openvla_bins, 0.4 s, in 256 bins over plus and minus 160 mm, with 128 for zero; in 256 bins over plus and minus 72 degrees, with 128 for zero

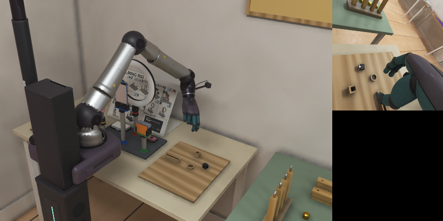R 129 72 1649, -2 89 46, 17 46 -87, 45, tips 15 17 124, 23 77 125, 6 77 125, -10 40 66, -21 39 60. Base. Camera 1781, 2 -88 -47

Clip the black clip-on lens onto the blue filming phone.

141 163 121 128 160 146 120 128 128 128 128 128 128 128 128 128 128 128 128 128 128 128 128 128 128
